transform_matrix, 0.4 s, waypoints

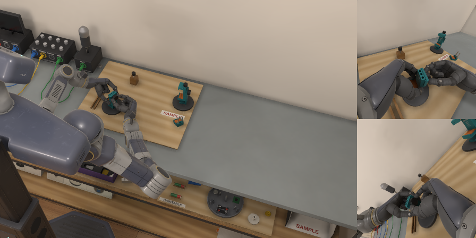R 532 -90 909, 35 94 -1, 93 -35 -8, 11, tips 15 27 125, 15 63 125, 6 44 74, -10 40 66, -21 39 59. L 543 -59 883, -25 -64 -73, -93 36 1, 28, tips 15 -25 124, 23 -66 125, 6 -68 125, -10 -43 56, -22 -42 51. Base. Camera -529 -680 2255, 60 17 -78, 31 -95 3
right matrix: 0.081 0.933 0.351 0.532 -0.020 -0.351 0.936 -0.090 0.997 -0.083 -0.010 0.909; gripper: 0.011; thumb: 0.015 0.027 0.125; index: 0.015 0.063 0.125; middle: 0.006 0.044 0.074; ring: -0.010 0.040 0.066; little: -0.021 0.039 0.059
left matrix: -0.255 -0.933 -0.254 0.543 -0.681 0.360 -0.638 -0.059 0.686 0.010 -0.727 0.883; gripper: 0.028; thumb: 0.015 -0.025 0.124; index: 0.023 -0.066 0.125; middle: 0.006 -0.068 0.125; ring: -0.010 -0.043 0.056; little: -0.022 -0.042 0.051
base: 0.000 0.000 0.000

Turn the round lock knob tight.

right matrix: 0.580 0.734 0.352 0.531 -0.208 -0.284 0.936 -0.090 0.787 -0.617 -0.012 0.909; gripper: 0.000; thumb: 0.017 0.047 0.119; index: 0.018 0.046 0.119; middle: 0.007 0.044 0.069; ring: -0.010 0.040 0.061; little: -0.020 0.040 0.056
left matrix: -0.257 -0.933 -0.250 0.543 -0.675 0.359 -0.645 -0.058 0.692 0.003 -0.722 0.882; gripper: 0.013; thumb: 0.015 -0.046 0.118; index: 0.022 -0.056 0.122; middle: 0.005 -0.058 0.122
